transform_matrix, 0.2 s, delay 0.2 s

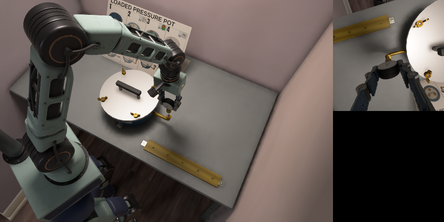R 451 -15 194, 0 0 -100, -40 92 0, 47. Camera 124 -408 1072, 30 37 -88, 78 -62 0
matrix: -0.917 -0.398 0.000 0.451 -0.398 0.917 0.003 -0.015 -0.001 0.003 -1.000 0.194; gripper: 0.047

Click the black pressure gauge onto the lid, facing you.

matrix: -0.917 -0.398 0.002 0.451 -0.398 0.917 0.003 -0.016 -0.003 0.002 -1.000 0.165; gripper: 0.038
